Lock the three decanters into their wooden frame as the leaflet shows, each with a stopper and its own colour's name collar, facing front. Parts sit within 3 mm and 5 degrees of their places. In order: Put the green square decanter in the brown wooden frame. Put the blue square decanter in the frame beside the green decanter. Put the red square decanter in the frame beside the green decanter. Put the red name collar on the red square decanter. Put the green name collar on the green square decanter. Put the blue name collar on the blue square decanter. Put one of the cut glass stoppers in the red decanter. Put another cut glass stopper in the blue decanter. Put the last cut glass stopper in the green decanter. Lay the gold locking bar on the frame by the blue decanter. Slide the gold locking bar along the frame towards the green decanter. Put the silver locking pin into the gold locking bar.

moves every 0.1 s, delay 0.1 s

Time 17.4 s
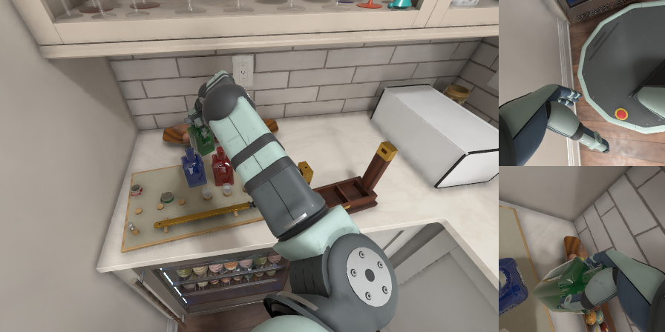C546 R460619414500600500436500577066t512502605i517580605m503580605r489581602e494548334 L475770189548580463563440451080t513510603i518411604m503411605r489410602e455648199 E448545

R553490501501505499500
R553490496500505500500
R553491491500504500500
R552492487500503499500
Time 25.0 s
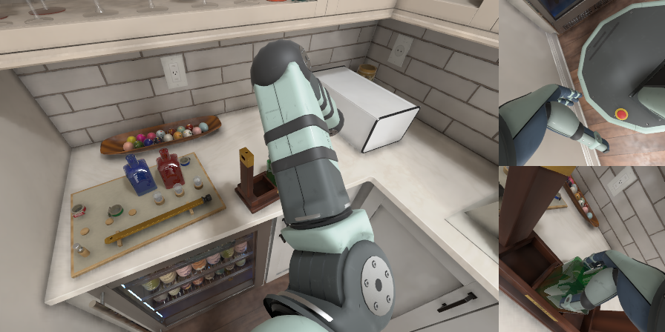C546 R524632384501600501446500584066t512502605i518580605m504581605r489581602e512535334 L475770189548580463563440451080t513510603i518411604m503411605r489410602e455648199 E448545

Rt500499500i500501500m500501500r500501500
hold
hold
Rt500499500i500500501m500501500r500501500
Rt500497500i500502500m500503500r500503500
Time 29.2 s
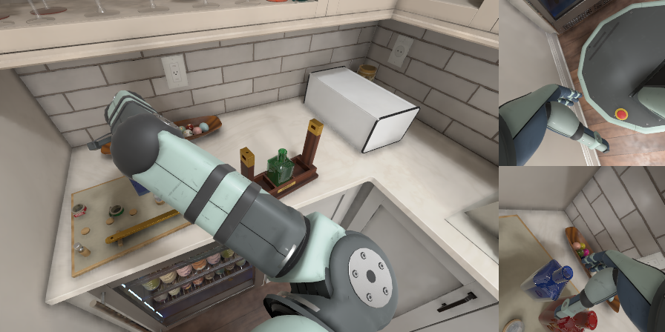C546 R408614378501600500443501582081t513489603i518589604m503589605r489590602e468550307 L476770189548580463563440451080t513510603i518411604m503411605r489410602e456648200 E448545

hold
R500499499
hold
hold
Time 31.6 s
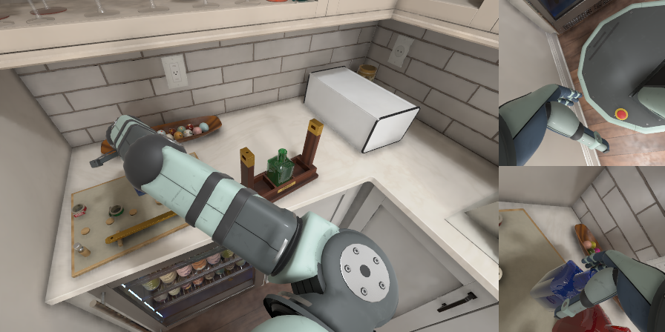C546 R405630379501600499443501582081t513489603i518589604m503589605r489590602e466560310 L475770189548580463563440451080t513510603i518411604m503411605r489410602e456648200 E448545

R501510499
R501504499
hold
R502499499
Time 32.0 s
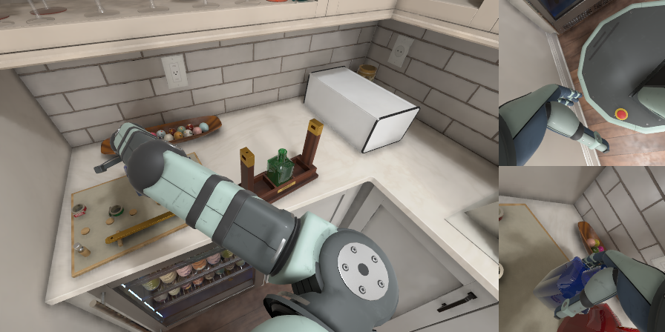C546 R405634379501600499443501582081t513489603i518589604m503589605r489590602e466562310 L476770189548580463563440451080t513510603i518411604m503411605r489410602e456648200 E448545

Rt500506502i499494502m500498500r500498500
Rt500510501i499490501m500495499r500495500
Rt500508501i500492501m500496500r500495500
Rt500505500i500498500m500495500r500495500
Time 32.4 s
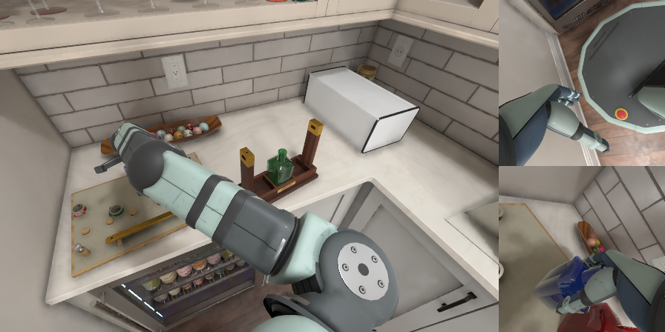C546 R405634379501600499443501582073t513498605i518581605m503585605r489585602e466562310 L476770189548580463563440451080t513510603i518411604m503411605r489410602e456648200 E448545

Rt500504500i500502500m500494500r500495500
Rt500502500r500495500
R501499499t500499500m500499500r500495500
Rt500513500i500491501m500496500r500498500
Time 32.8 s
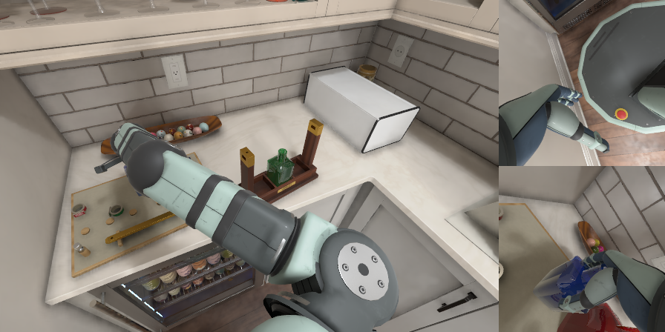C546 R405634379501600499443501582071t513499604i518583605m503582605r489581602e466562310 L476770189548580463563440451080t513510603i518411604m503411605r489410602e456648200 E448545

Rt501529498i500482501m500492500r501496501
Rt502540494i499477500m500488500r501494501
hold
Rt501539493i499477500m500486500
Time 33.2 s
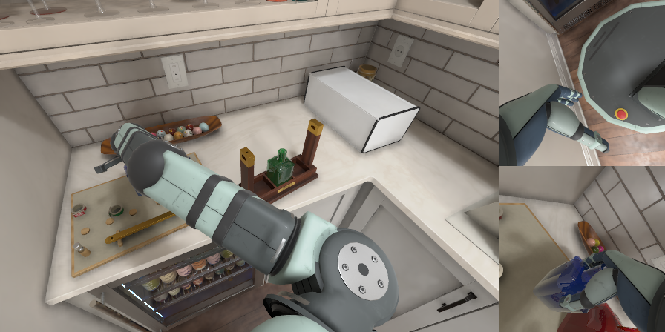C546 R405634379501600499443501582066t514502605i517580605m503581605r489581602e466562310 L476770189548580463563440451080t513510603i518411604m503411605r489410602e456648200 E448545

hold
Rm501486499
hold
R502498499
R502493499
R502486499
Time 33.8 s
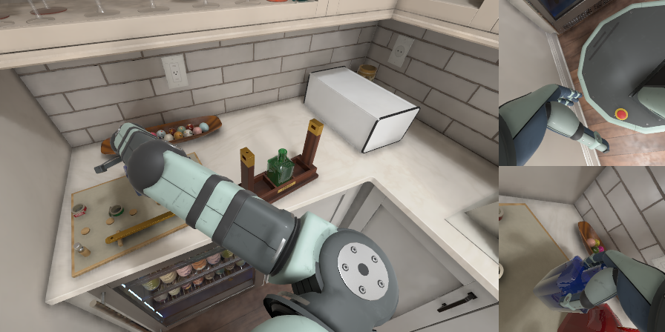C546 R405634379501600499443502582066t514502605i517580605m503581605r489581602e466562310 L476770189548580463563440451080t513510603i518411604m503411605r489410602e456648200 E448545

R502476499501500501500
R504469498
R508462496500501500500e502480492
R511458495500501500500
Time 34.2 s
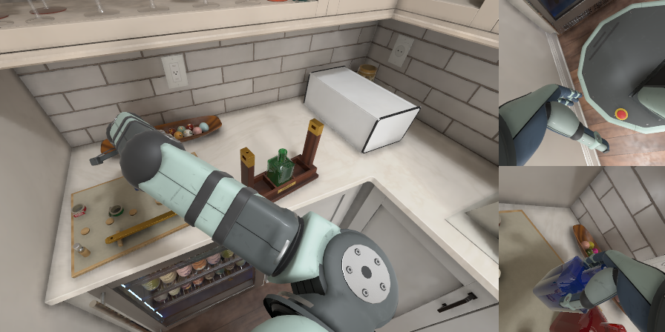C546 R407623378501600499444501583066t514502605i517580605m503581605r489581602e466554307 L476770189548580463563440451080t513510603i518411604m503411605r489410602e456648199 E448545

R514453495501502500500
R518449495
R521447496500502500500t499539493i500476500
R525450496500502500500
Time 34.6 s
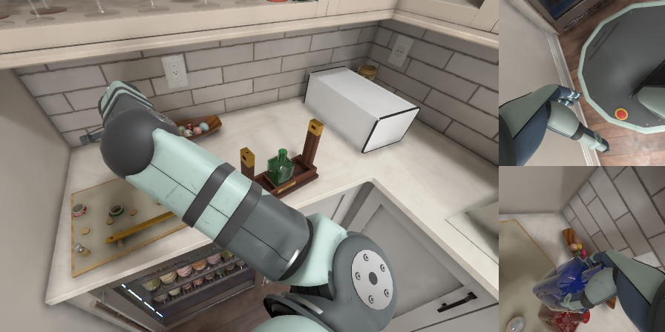C546 R414602377500600500446500584066t514502605i517580605m503581605r489581602e470540301 L476770189548580463563440451080t513510603i518411604m503411605r489410602e456648200 E448545

R533457499500502500500
R541465503500502500500
R548478507
R552491510501501500500
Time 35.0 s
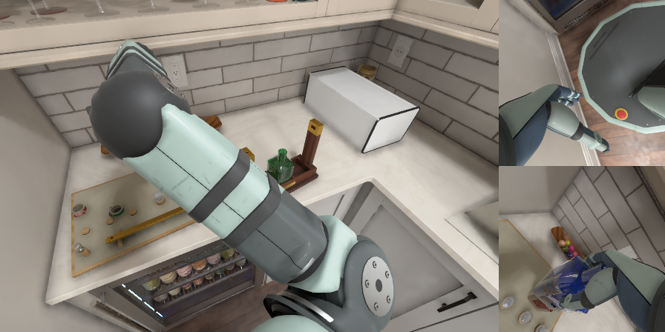C546 R430588378500600500448500586066t513502605i518580606m504581605r490581602e476529297 L476770189548580463563440451080t513510603i518411604m503411605r489410602e456648200 E448545

R554502512
R553508512500501499500e508496507
R552511513
R551512513
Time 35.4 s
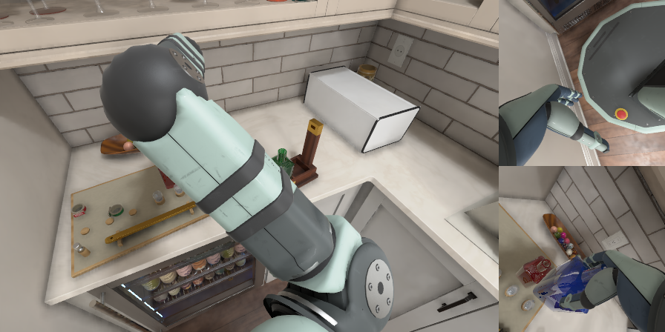C546 R452591384500600500449500586066t513502605i518580606m504581605r490581602e480525299 L475770189548580463563440451080t513510603i518411604m503411605r489410602e455648200 E448545

R551511514
R551512514
R551513515
R549513516
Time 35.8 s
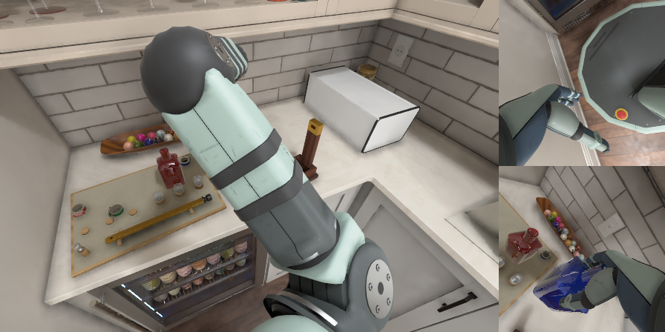C546 R474598391500600500449500586066t513502605i518580606m504581605r490581602e487524308 L475769189548580463563440451080t513510603i518411604m503411605r489410602e455648200 E448545

R548514516
R548514517500499499500 L500500499
R548514518501498499500
R547515519t502539493r500495500e527514532
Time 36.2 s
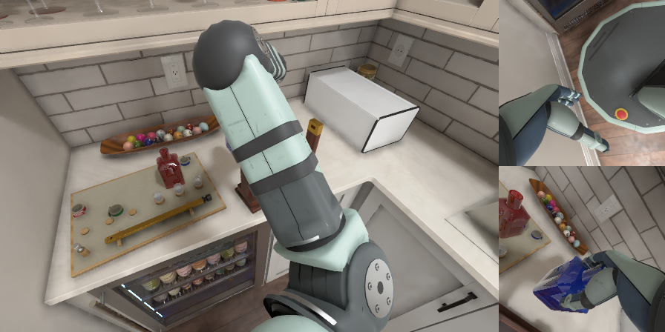C546 R494605399500600500448500585066t512502605i518580606m504581605r490581602e498526321 L475769189548580463563440451080t513510603i518411604m503411605r489410602e455648200 E448545

R547516520500499500500
R546515520500498500500
R544515520501498500500
R543514519501498500500
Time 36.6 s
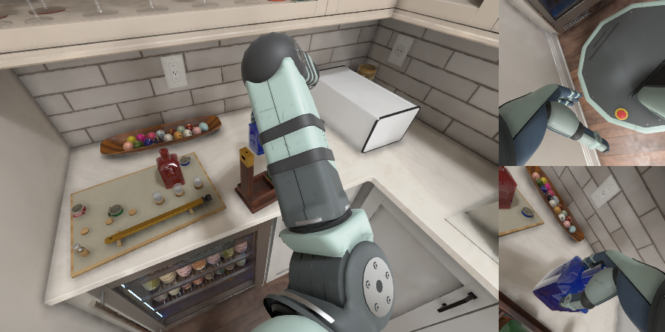C546 R514613409500600500446500584066t513502605i518580606m504581605r489581602e512534333 L475769189548580463563440451080t513510603i518411604m503411605r489410602e454648199 E448545

R537512516
R529509512501499500500
R518505507
R511501503
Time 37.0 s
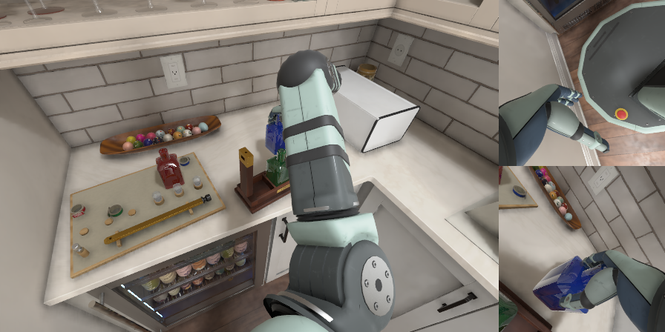C546 R527619415500600500444500583066t513502605i518580606m504581605r489581602e524541339 L475769189548580463563440451080t513510603i518411604m503411605r489410602e454648199 E448545

R504498501
R501497499
R500497498
R501497498500500500500
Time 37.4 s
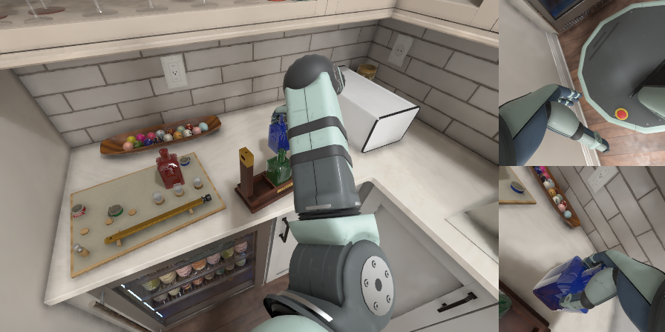C546 R528619416500600501444500583066t513502605i518580606m504581605r489581602e526542340 L475769189548580463563440451080t513510603i518411604m503411605r489410602e454648199 E448545

Rm500487499r500494501
hold
hold
hold
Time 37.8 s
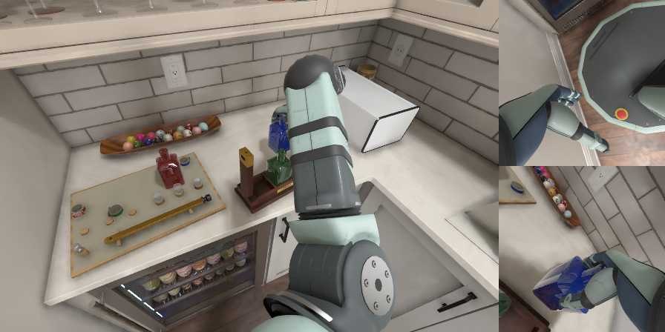C546 R528619416500600500444500583066t513502605i518580605m503581605r489581603e526542340 L475769189548580463563440451080t513510603i518411604m503411605r489410602e454648199 E448545

R499497497
R498496497
hold
R499496497
hold
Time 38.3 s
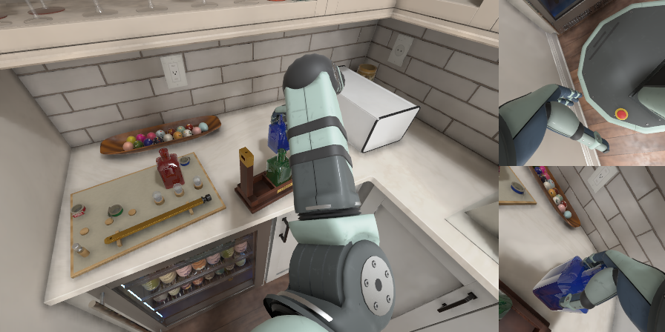C546 R528619416500600500444500583066t513502605i518580605m503581605r489581603e525542340 L475769189548580463563440451080t513510603i518411604m503411605r489410602e454648199 E448545

hold
R504498493
R508500487500500499500
R514501477
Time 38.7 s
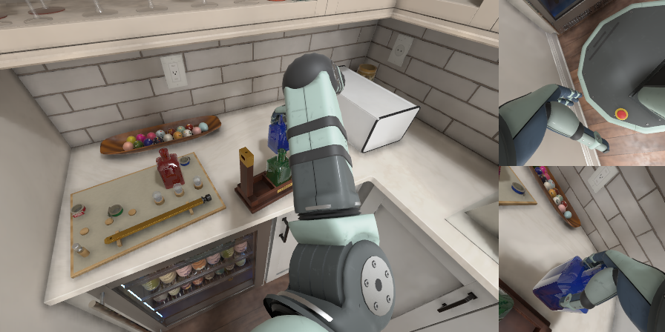C546 R529619414500600500444500583066t513502605i518580605m503581605r489581603e525541339 L475769189548580463563440451080t513510603i518411604m503411605r489410602e454648199 E448545

R520501469499500499500
R523499464
R522498464
R518500471
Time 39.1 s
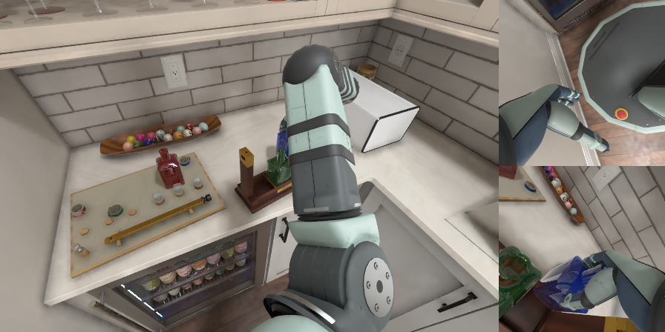C546 R537620402501600500444501583066t513502605i518580605m503581605r489581603e525536337 L475769189548580463563440451080t513510603i518411604m503411605r489410602e454648199 E448545

R512502480500499499500
R507505488
R503508494
R501509496
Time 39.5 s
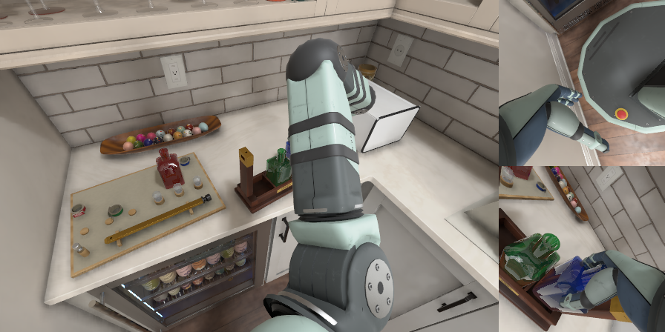C546 R542623395502600500443501582066t513502605i518580606m503581605r489581603e526536337 L475770189548580463563440451080t513510603i518411604m503411605r489410602e454648200 E448545

R501507497
R500503498
Rt500539493r501495500
R501499497
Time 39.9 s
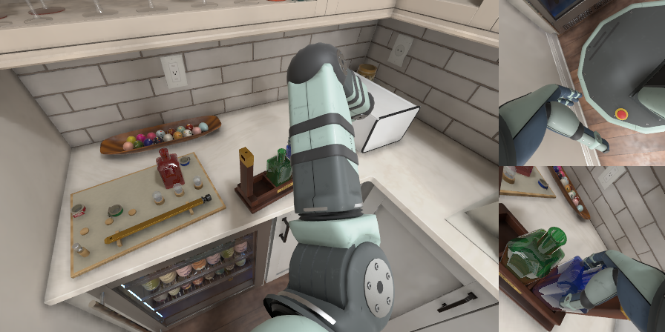C546 R542626395501600500443501582066t513502605i518580605m503581605r489581603e526537338 L475770189548580463563440451080t513510603i518411604m503411605r489410602e454648200 E448545

hold
hold
R500501497
R500505497
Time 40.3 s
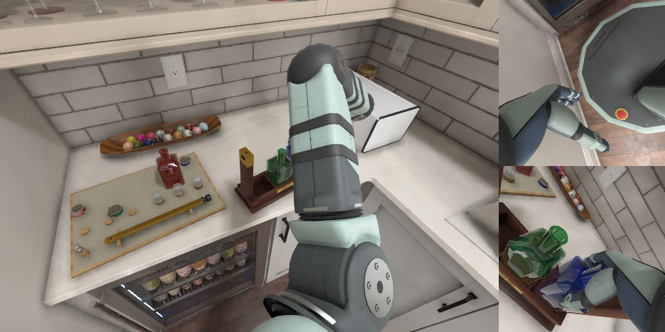C546 R542626394501600500443501582066t513502605i518581605m503581605r489581602e526537338 L475769189548580463563440451080t513510603i518411604m503411605r489410602e454648199 E448545

R501508497
R501509497
R501508497
R501505497
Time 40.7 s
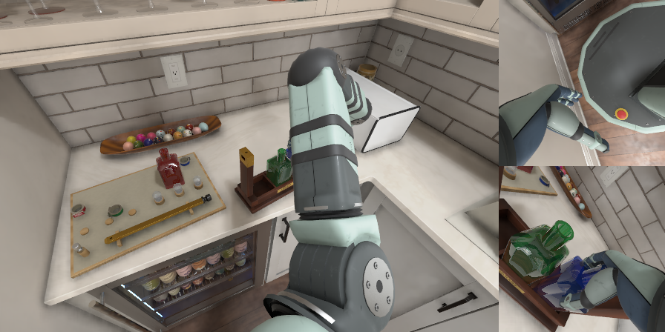C546 R542630394501600500443501582066t513502605i518581605m503581605r489581602e527540339 L475769189548580463563440451080t513510603i518411604m503411605r489410602e454648199 E448545

hold
hold
hold
R501500497t499520499i500488501m501493500r500497500
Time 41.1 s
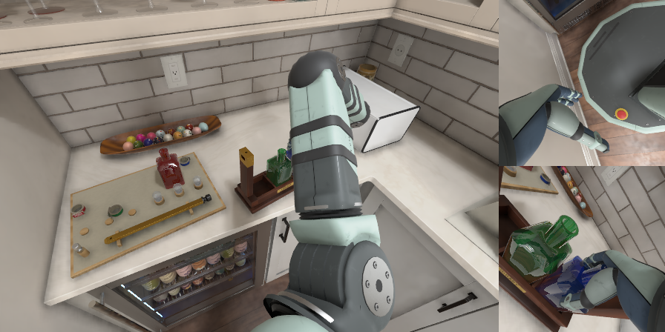C546 R542632394501600500443500582066t513502605i518581605m503581605r489581602e527540339 L475769189548580463563440451080t513510603i518411604m503411605r489410602e454648199 E448545

Rt501500500i500499500m500499500r500499500
Rt500499500i500501500m500501500r500501500
hold
Rt499500500r500501500
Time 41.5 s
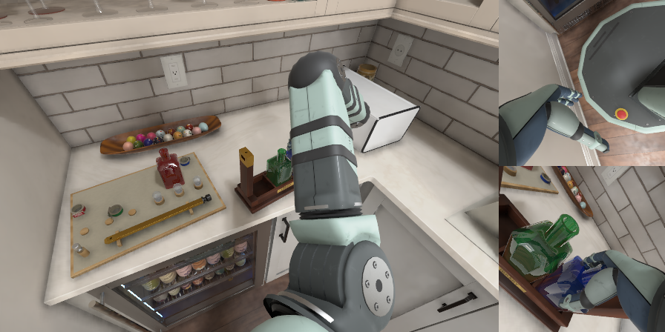C546 R542632395501600500443501582070t513500605i518583605m503583605r489583602e527541340 L475769189548580463563440451080t513510603i518411604m503411605r489410602e454648199 E448545

Rt500499500i500500501m500501500r500501500
Rt500495500i500503500m500504500r500504500
Rt500494500i500503500m500504500r501504500
hold
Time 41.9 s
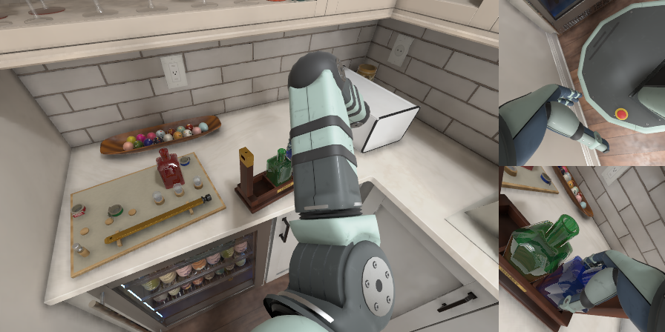C546 R542632395502600500443501582077t513497605i517587605m503586605r489586602e527541340 L475770189548580463563440451080t513510603i518411604m503411605r489410602e454648200 E448545

R500499498m501500500r501500500
Rm500498500r500499500
Rr500498500
hold
Rm500499500
Ri501499500
R500496498t500495499i501501500m500504500r500504500e497501501
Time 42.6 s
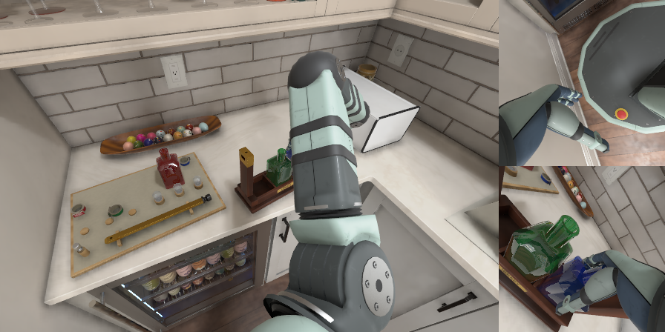C546 R542632395502600500443501582080t513494605i517588605m503586605r490586602e527541340 L475770189548580463563440451080t513510603i518411604m503411605r489410602e454648200 E448545

R500490498
R499480499i501502499
R497468499
R490464500i500501500
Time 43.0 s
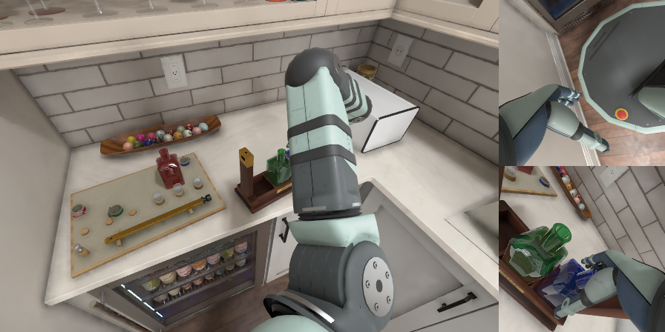C546 R541624394502600500443501582081t513489603i518587605m503589605r490590602e525537338 L475770189548580463563440451080t513510603i518411604m503411605r489410602e455648199 E448545

R478468502500500501500i499502499
R465474505
R454478506501500501500
R447484504501501501500i500501500
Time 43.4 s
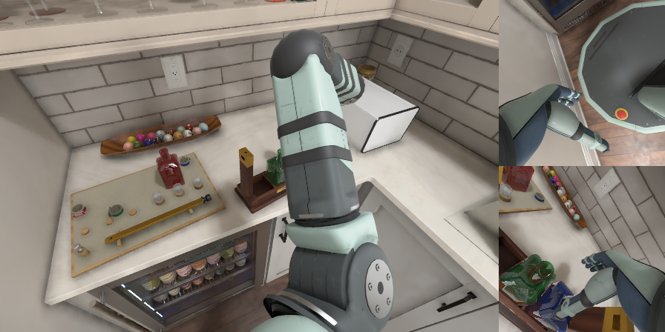C546 R527613397501600500443500582081t513489603i517589604m503590605r490590602e515530332 L475770189548580463563440451080t513510603i518411604m503411605r489410602e455648199 E448545

R445492500500502501500
R445499496500503501500e460502485
R445504494501503500500
R444508493501503500500
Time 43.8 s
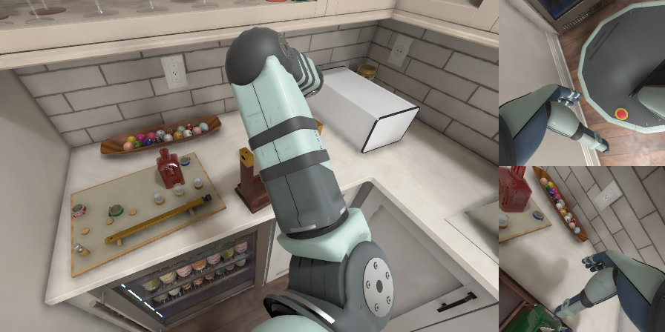C546 R504612396500600500447500585081t513489603i518589604m503590605r490590602e499530325 L475770189548580463563440451080t513510603i518411604m503411605r489410602e455648200 E448545

R444508493500503500500
R445507492500503500500
R445506492500503501500
R445505492500504501500
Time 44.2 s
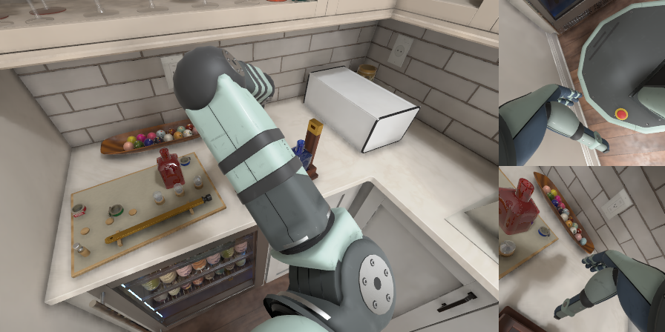C546 R480615394500600500451500587081t513489603i518589604m503590605r490590602e485533317 L475770189548580463563440451080t513510603i518411604m503411605r489410602e455648200 E448545

R445503492500504500500
R444501491501504500500
R444500490501504500500e477513481
R445498490500504500500e481514484
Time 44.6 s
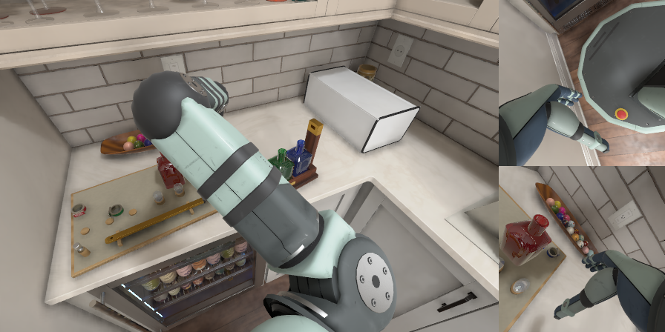C546 R456617390501600500457500590081t513489603i518589604m503590605r490590602e474538308 L475770189548580463563440451080t513510603i518411604m503411605r489410602e455648200 E448545

R446497490500504501500e485513488
R451496491500504501500
R459495492500503500500
R471495494500502500500
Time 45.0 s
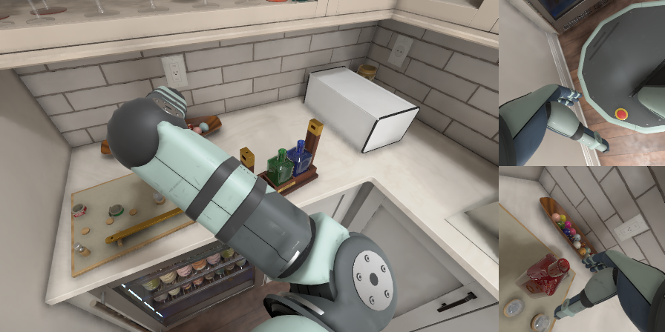C546 R434615387501600500462501592081t513489603i518589604m503590605r490590602e470542304 L475770189548580463563440451080t513510603i518411604m503411605r489410602e455648200 E448545

R482497495500502501500
R490498497
hold
hold
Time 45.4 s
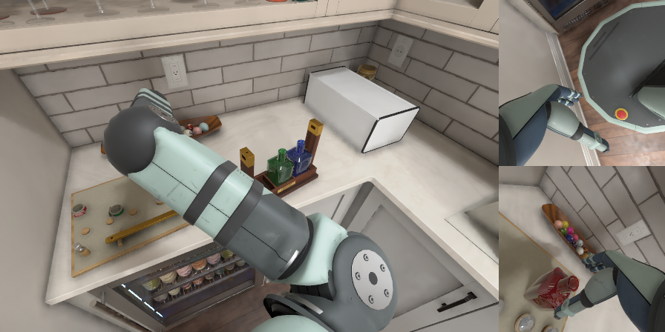C546 R429615386500600500463500593081t513489603i518589604m503590605r490590602e469543303 L475770189548580463563440451080t513510603i518411604m503411605r489410602e455648200 E448545

hold
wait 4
R502500500
R502500501
R502500500
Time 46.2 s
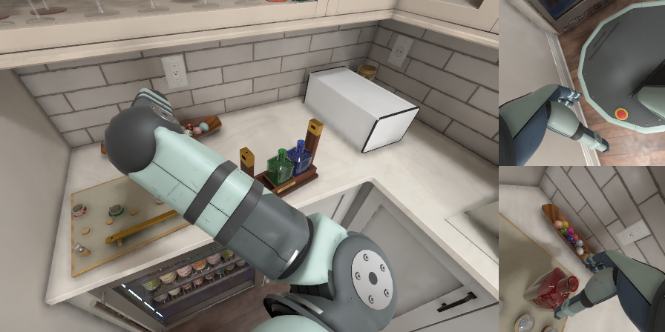C546 R429615386500600500463500593081t513489603i518589604m503590605r490590602e469544304 L475770189548580463563440451080t513510603i518411604m503411605r489410602e455648200 E448545

hold
hold
R501504499
R501511499500499500500
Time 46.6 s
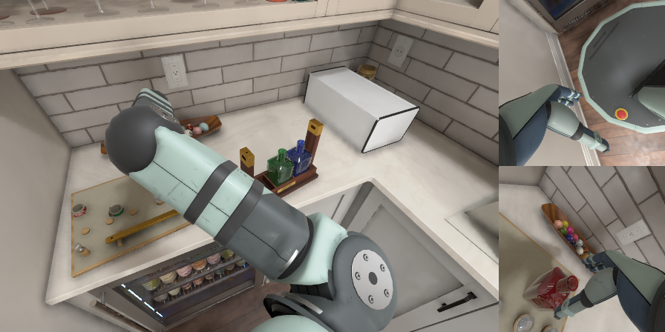C546 R429616386500600500463500593081t513489603i518589604m503590605r490590602e469544304 L475770189548580463563440451080t513510603i518411604m503411605r489410602e455648200 E448545

R501521500
R501526500500499500500
R500524500500499500500
R501519499
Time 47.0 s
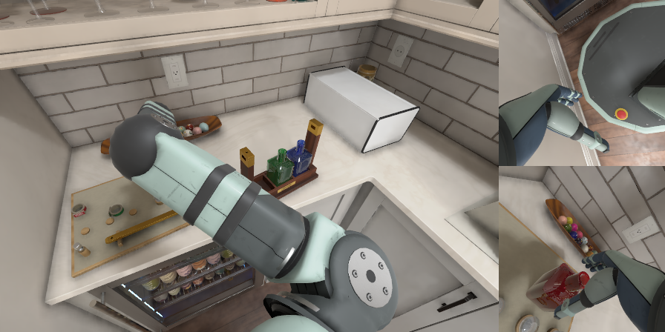C546 R429626386500600499462501592081t513489603i518589604m503590605r490590602e467549306 L475770189548580463563440451080t513510603i518411604m503411605r489410602e455648200 E448545

R501516499
R502515499
R501513499
R501510499
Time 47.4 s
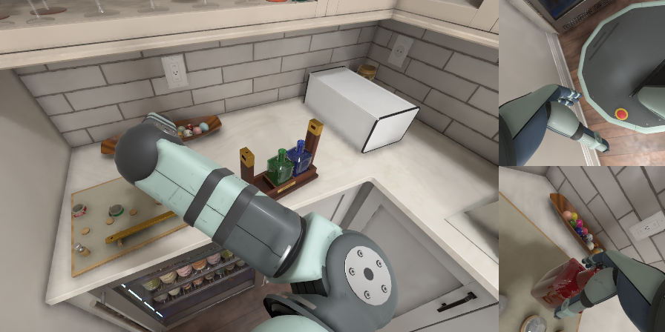C546 R429632387500600499462501592081t513489603i518589604m503590605r490590602e466553307 L475770189548580463563440451080t513510603i518411604m503411605r489410602e455648200 E448545

R501505499
hold
hold
Rt500508501i500497501m500496500r500496500
Rt500510501i500495501m500495500r500495500
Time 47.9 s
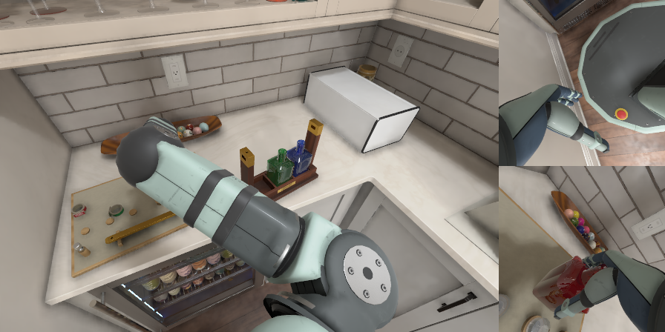C546 R429634386500600499462501592081t513491604i518588604m503589605r490589602e466554307 L475770189548580463563440451080t513510603i518411604m503411605r489410602e455648200 E448545

Rm500495500r500495500
Rt500506500i500495500m500495500r500495500
Rt500506500i500495500m500495500r500495500
Rt500502500i500495500m500495500r500495500
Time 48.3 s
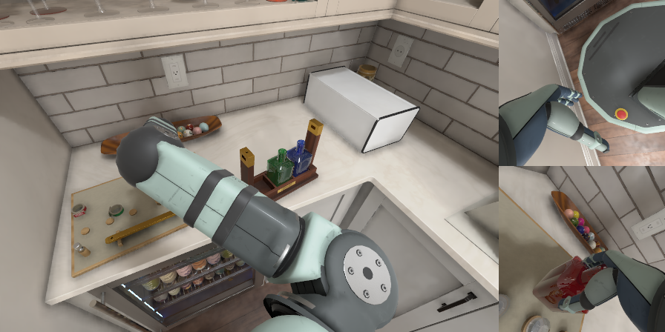C546 R429634386500600499462501592069t513500604i517582605m503582605r490582602e466554307 L475770189548580463563440451080t513510603i518411604m503411605r489410602e455648200 E448545

Rt499503500i500499500m500499500r500499500
Rt500517500i500492501m500496500r500497500
Rt501532497i500484501m500492500r500495501
Rt502542493i500477501m500488500r500494501
Rr500493501
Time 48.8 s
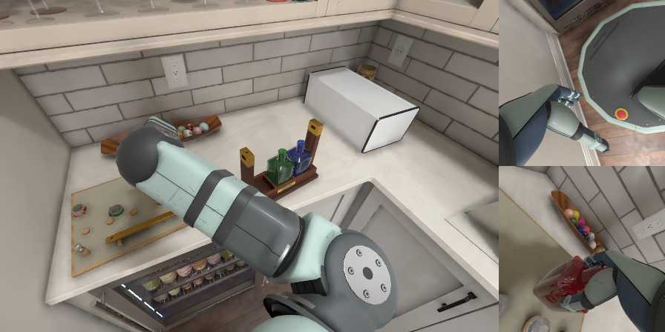C546 R429634386500600499462501592066t513503605i518581605m503581605r490581602e466554307 L475770189548580463563440451080t513510603i518411604m503411605r489410602e455648200 E448545

Rt502540492i499475500m501486500
Rm501486499r500494501
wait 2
R501494499
R502487499
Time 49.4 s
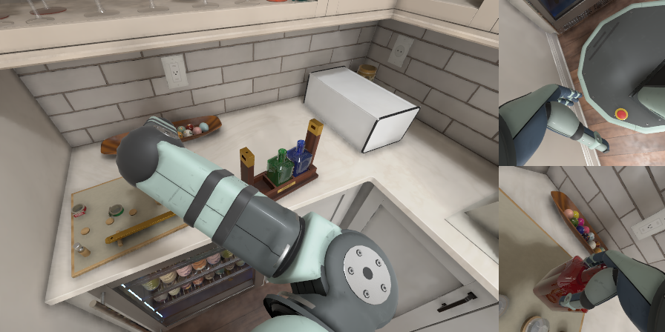C546 R429634386500600499462501592066t514503605i517581605m503581605r489581602e466553307 L475770189548580463563440451080t513510603i518411604m503411605r489410602e455648200 E448545

R506477502
R512471503501499500500
R524469507501498500500t500540491r501495500e507484501
R535471510
